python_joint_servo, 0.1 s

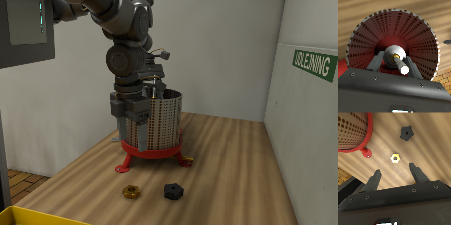R joints 100 34 -117 110 -62 -2 -59, 504 -233 161, 8 7 -99, 69 -73 0, 78. L joints 105 8 -116 104 -49 -9 -38, 536 -2 211, 28 -27 -92, -69 -73 0, 59. Torso joints 745. Base. Camera 600 -858 426, -1 96 -28, 100 3 7
right.servo_j([1.748, 0.600, -2.041, 1.924, -1.085, -0.042, -1.037])
right.gripper.move(0.078)
left.servo_j([1.837, 0.137, -2.032, 1.820, -0.848, -0.156, -0.671])
left.gripper.move(0.059)
torso.move(0.745)
base.move(0.000, 0.000, 0.000)

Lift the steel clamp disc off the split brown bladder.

right.servo_j([1.748, 0.600, -2.041, 1.923, -1.085, -0.042, -1.038])
left.servo_j([1.837, 0.138, -2.032, 1.824, -0.849, -0.158, -0.669])
left.gripper.move(0.024)
